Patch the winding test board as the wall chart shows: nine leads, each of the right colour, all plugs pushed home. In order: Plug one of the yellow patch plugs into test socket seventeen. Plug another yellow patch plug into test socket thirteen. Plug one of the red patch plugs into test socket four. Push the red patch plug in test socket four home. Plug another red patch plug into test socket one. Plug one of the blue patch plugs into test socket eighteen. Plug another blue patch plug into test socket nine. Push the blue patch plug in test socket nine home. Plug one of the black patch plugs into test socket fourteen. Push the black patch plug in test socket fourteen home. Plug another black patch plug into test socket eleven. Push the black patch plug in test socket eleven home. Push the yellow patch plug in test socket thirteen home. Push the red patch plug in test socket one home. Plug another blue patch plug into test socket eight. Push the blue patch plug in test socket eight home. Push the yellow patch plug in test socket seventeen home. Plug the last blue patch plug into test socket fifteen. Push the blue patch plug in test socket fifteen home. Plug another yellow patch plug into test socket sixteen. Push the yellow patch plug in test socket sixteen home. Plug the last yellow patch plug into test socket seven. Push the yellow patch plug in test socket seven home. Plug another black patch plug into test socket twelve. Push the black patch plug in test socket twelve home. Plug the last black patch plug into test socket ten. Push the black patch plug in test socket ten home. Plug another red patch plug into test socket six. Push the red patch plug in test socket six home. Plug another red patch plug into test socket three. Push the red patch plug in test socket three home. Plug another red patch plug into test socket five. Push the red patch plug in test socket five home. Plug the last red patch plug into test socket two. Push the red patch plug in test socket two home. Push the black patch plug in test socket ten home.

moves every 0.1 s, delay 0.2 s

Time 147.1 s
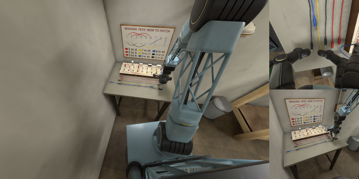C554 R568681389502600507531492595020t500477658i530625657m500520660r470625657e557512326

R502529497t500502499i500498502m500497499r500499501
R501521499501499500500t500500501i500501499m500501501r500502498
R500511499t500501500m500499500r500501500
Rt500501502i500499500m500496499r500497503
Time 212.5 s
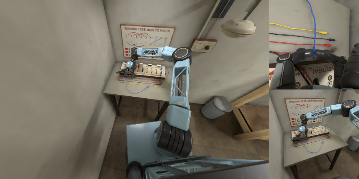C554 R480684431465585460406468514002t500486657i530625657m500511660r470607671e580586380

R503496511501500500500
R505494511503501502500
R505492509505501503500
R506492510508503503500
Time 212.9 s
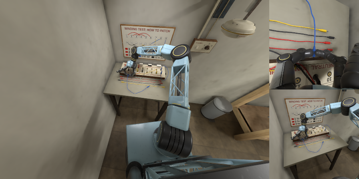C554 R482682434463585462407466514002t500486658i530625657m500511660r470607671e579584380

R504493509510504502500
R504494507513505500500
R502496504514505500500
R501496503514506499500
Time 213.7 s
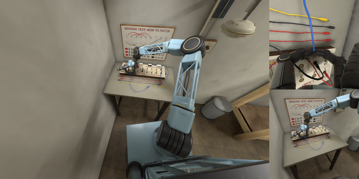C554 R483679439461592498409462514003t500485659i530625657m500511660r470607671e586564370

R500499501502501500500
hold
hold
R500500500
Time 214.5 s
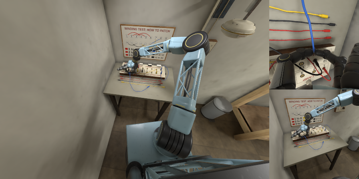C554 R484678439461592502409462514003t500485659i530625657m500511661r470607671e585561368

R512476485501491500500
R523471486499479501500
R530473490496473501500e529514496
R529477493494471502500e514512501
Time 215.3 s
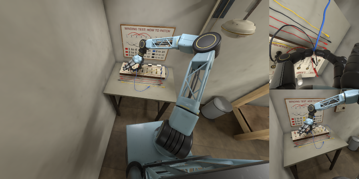C554 R505659432468591472420458457003t500485659i530625656m500511661r470607671e596561363

R562492515496461495500
R568495519498460493500
R571496521501459491500e492509508
R569497523504460490500e495501503
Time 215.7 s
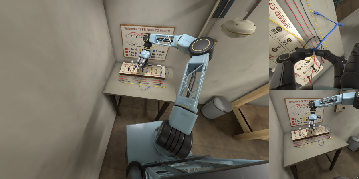C554 R529655437490591459449460424003t500485659i530625656m500511661r470607671e594569368

R564501530508464487500e495495500
R551507535512471484500e493493500
R529518535516484484500
R511525530518493487500
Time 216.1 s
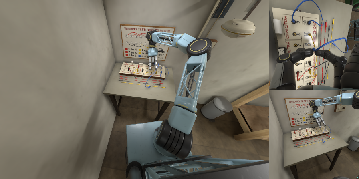C554 R558657452527593476492477403003t500485659i530625656m500511661r470607671e594568369

R503526520515497492500
R500519510511499496500
R500510504
hold
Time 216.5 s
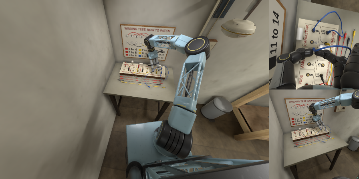C554 R560666460536593493493495400003t500485659i530625656m500511661r470607671e592567369

hold
hold
hold
hold
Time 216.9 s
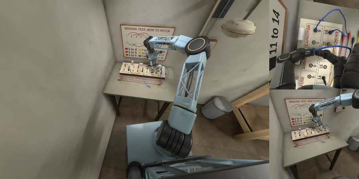C554 R560667460536593495494497400003t500485659i530625656m500511661r470607671e592567369

hold
R508503498501500499500
R515507497502500497500e508500497
R515512498501500497500
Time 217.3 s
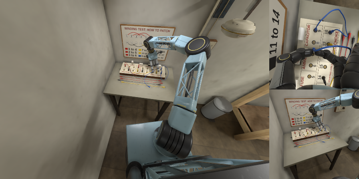C554 R563668459538593496494498400003t500485659i530625656m500511661r470607671e593567368

R509516499501499498500
R504516499
R502512499
R500509500
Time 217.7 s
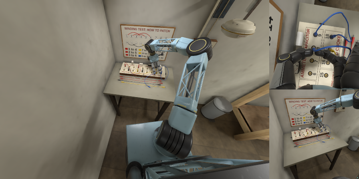C554 R566674459540592497494500400003t500485659i530625656m500511661r470607671e595568368

R500507501
R500503500
hold
R500501500
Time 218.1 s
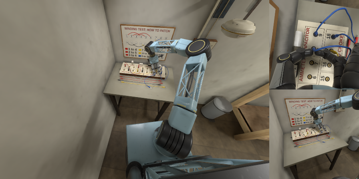C554 R566677459540592497494500400003t500485659i530625656m500511661r470607671e594570369

hold
hold
R500504500
R500507500
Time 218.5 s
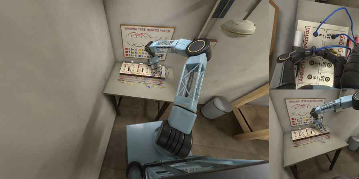C554 R566677459540592497494500400003t500485659i530625656m500511660r470608671e594570369

R500507500
Ri500502498r500505496
Rr500505496
hold
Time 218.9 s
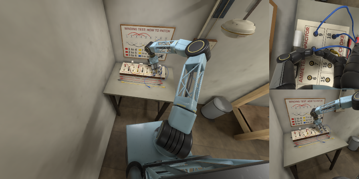C554 R566678459540592497494499400003t500485659i530625656m500511660r470609670e594571370

Rt500506497i500499501m500485491r500512490
R500502499t500498499m500504499r500514489
R500499499t500493499m500509499r500515488e502501500
R500498500t500492499m500511499r500508493
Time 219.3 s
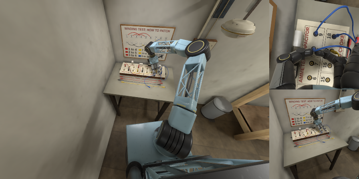C554 R566678459540592497494499400003t500485659i530625657m500511660r470614666e594571369

Rt500495500m500507501r500506495
Rm500501501r500505496
Rt500501500r500505496
R501498500498499500500
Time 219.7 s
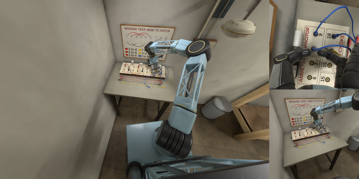C554 R566677459540592497494500400018t500478658i530625657m500520660r470623659e595571369

R502497499495498501500m500499500
R502496499493497502500r500501499
R503496499493496502500
R502495500493496502500
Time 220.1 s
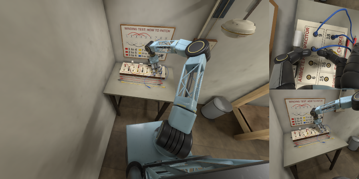C554 R566676459539592493497493400016t500479658i530625657m500519660r470623658e594572370

R502496500494497502500
R501497500496498501500
hold
hold
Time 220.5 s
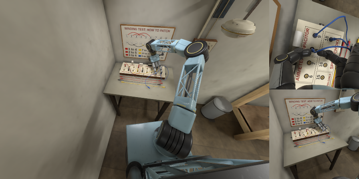C554 R567675458537592487502485401016t500479658i530625657m500519660r470623658e594574371

hold
hold
Rt500502500m500497500
Rt500505500m500495500
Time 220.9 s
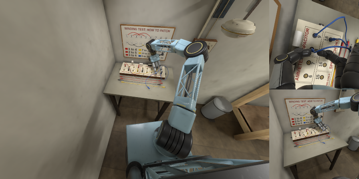C554 R567675458537592487503485401016t500479658i530625657m500519660r470623658e594574371

Rm500495500
Rt500504500m500495500
Rt500501500m500495500
Rt500498500m500495500
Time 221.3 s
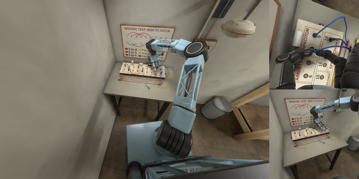C554 R567675458537592487503485401007t500483658i530625657m500513660r470623658e594574371

Rm500495500
Rt500505498i500499501m500493496r500500499
Rt500511495i500495504m500487492r500497503
Ri500490508r500492506
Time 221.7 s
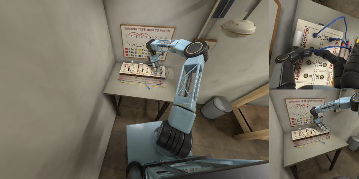C554 R567675458537592487503485401003t500482658i530624657m500508660r470621660e594574371

Rt500511495m500487492r500492506
Rt500513493i500492506m500484490r500492506
R500501499t500514492i500492506m500482488r500492505
R500504499t500515491i500492505m500480486r500492505
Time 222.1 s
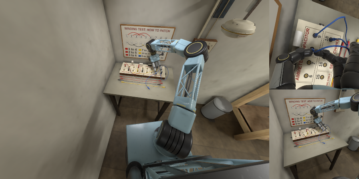C554 R567674459537592487503485401002t500484658i530615665m500509660r470613666e594574371

R500506499t500517490i500492505m500478484r500492505
R500509499i500492505r500492505
R501511499i500492505m500478485
R501512499i500492504r500496502
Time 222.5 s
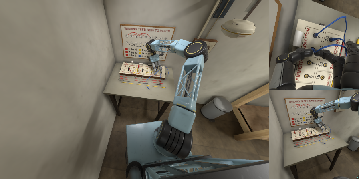C554 R567675459537592487503485401002t500484658i530606671m500509660r470603673e594574371

R501512498
hold
Ri500495502r500498500
hold
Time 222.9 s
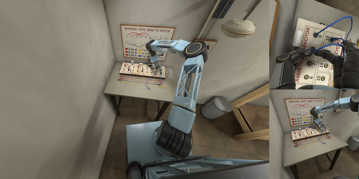C554 R567676459537592488502486401002t500484658i530599674m500509660r470599675e594575372

Rr500497501
hold
hold
hold
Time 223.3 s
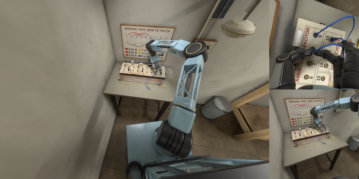C554 R567676459537592488502486401002t500484658i530597675m500509660r470596676e594574372

hold
R501503499t500514491i500501500m500480487r500502499
R501499498t500506496i500513493m500492494r500513493e502502500
R501498498t500497500i500522486m500506499r500521488
Rt500493501i500523484m500512501r500518489
Ri500517487m500513501r500516489
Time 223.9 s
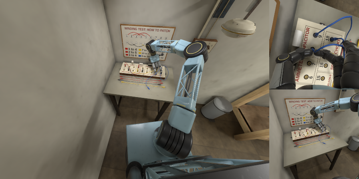C554 R567676458537592487503485401003t500483658i530608669m500509659r470607670e594575371

R500498500t500495499i500508494m500508501r500511491
R498492502506500500500t500498499i500504497
R496484503512500501500
R495476502517501501500e506461478
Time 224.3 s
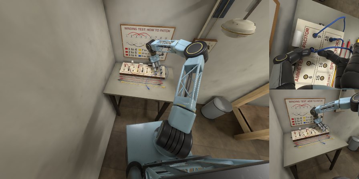C554 R567675459537592490502488401021t500477658i530624657m500521660r470623658e595573370

R495472504519502502500e496448473
R494462506516501505500e488444471
R494453508512501508500e485448470
R494452506507504509500e486460475
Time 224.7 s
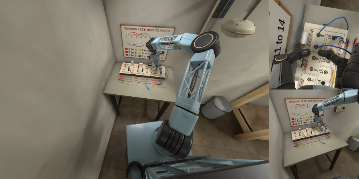C554 R565662461534593512500513401021t500477658i530625657m500521660r470624657e594553360

R494461495500511507500e488476486
R496478483492521505500e488493500
R500504470483531502500e486513517
R501525464478535500500e488529528
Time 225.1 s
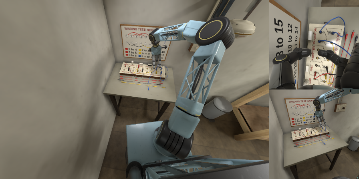C554 R562646460527596509481514403021t500477658i530625657m500521660r470624657e587541353

R502535467478532500500m500499500e496535529
R502534474483525501500e502533523
R502530484490515501500
R500523493495506501500
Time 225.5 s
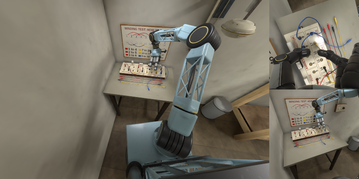C554 R563659444520593469438487423021t500477658i530625657m500520660r470625657e585552363

R500511498
R501503499499500500500
hold
R500500500
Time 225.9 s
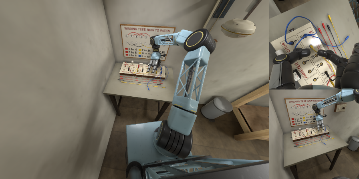C554 R563663443518592466436485425020t500477658i530625657m500520660r470625657e586557365

R500503500t500502500m500498500
R502509498t500502499i500498501m500497499r500499501
R504515497t500501500i500499500m500499500r500501500
R504519497m500499500
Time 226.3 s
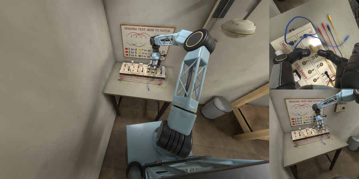C554 R563665443518592466436485425018t500478658i530624657m500519660r470624657e586557365

R502519498t500503499i500498502m500496498r500497502
R500517499t500499500i500501500m500500501r500499500
R500513500t500501500m500501501r500502498
Rr500505496
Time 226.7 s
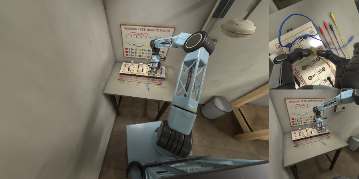C554 R564673442518592466436485425014t500479657i530623658m500516659r470620661e587560367

Rt500501501
hold
hold
Rt500503500m500498500
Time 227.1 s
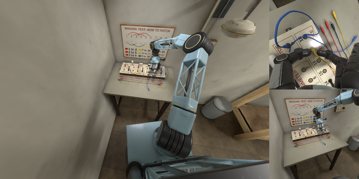C554 R564675442518592466436485425016t500479658i530625657m500518660r470624657e587561367

Rt500505500m500495500
Rt500505500
Rt500505500m500495500
Rt500504500m500495500
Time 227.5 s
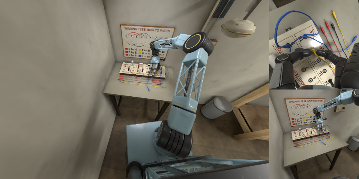C554 R564675442518592466436485425008t500483658i530624657m500514660r470625657e587561367

Rt500504500m500495500
Rt500499500m500495500
Rt500500499m500499499
Rt500506496i500498502m500490494r500498502
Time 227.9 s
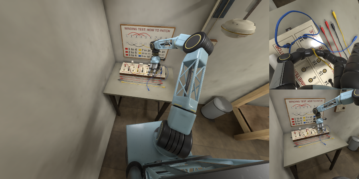C554 R564674442518592466436485425002t500485659i530624657m500510661r470625657e587561367

Rt500513493i500495505m500483489r500494505
Rt500516490i500492507m500478485r500492506
Ri500492507r500492506
R499501499i500492506m500478485r500492506
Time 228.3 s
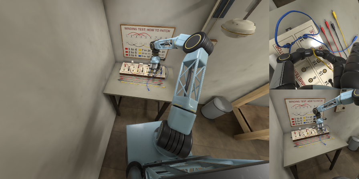C554 R564675442518592466436485425000t500486658i530620661m500509660r470619662e587561367

R499503499i500492506r500492505
R499506499i500493505r500492505
R500508499i500494504r500492505
R500510499i500497502r500492505
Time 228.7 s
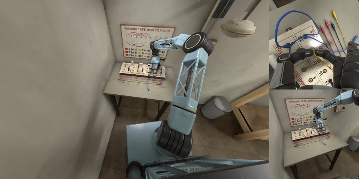C554 R564675442519592466436485425000t500486658i530610669m500509660r470608669e587561367

R499510499i500498501r500492505
R499512499t500515491i500498501r500491504
hold
Ri500496502r500495502
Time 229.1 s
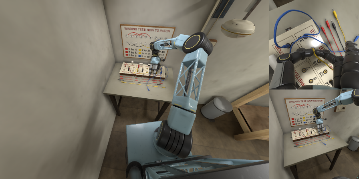C554 R564676443519592466436486425001t500486657i530606671m500510659r470598675e587562368

hold
Ri500496502
Ri500497502
R499506498t500511494i500502499m500482489r500505498
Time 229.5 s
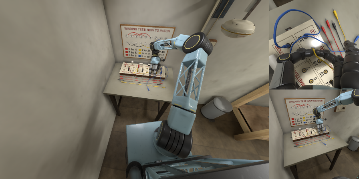C554 R564676443519592466436486425001t500486657i530602673m500510659r470595676e587562368

R499500498t500501498i500513491m500495496r500515492
R499499498t500492501i500519487m500508500r500522487
R499499499t500491502m500511501
Rt500491502i500513490m500513502r500515489
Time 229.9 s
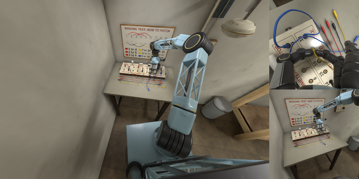C554 R564676442518592466436485425007t500483657i530616664m500512659r470612667e587561367

R500499500t500493500m500506501r500510492
R500494501504500497500t500495499
R500486503508500493500m500499500e494480491
R498476505513500490500t500500499e488470486
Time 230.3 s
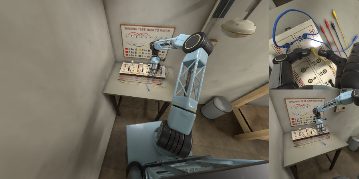C554 R564675442520593468436487424023t500475658i530624657m500521660r470624658e586559366

R499471507516500488500t500502501e483463481
R502459511517500492500t500503501e488461475
R505447515516499498500e497462470
R507443512515506502500e501465469
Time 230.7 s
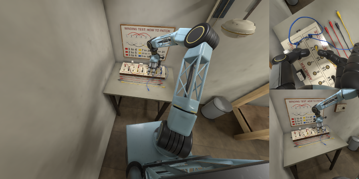C554 R565662446533594488436513425021t500476658i530625657m500520660r470624657e582545358

R503447506513516503500e499470472
R496467494509528504500e495480483
R491490481504538505500e493490493
R488503474501544505500e494495497
